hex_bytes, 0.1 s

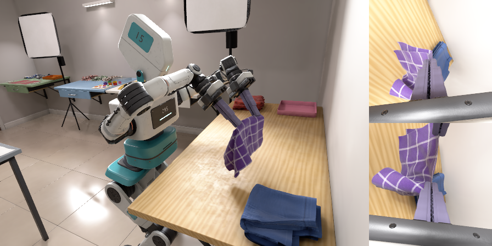R 171 342 796, 60 70 -38, 44 -69 -57, 2. L 264 341 869, 31 71 -63, 44 -70 -57, 2. Base. Camera 1369, -3 38 92, 100 8 0

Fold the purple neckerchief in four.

7D182E8197AF85B7AFFB77CF8197FA79C8537DAFB4800800800
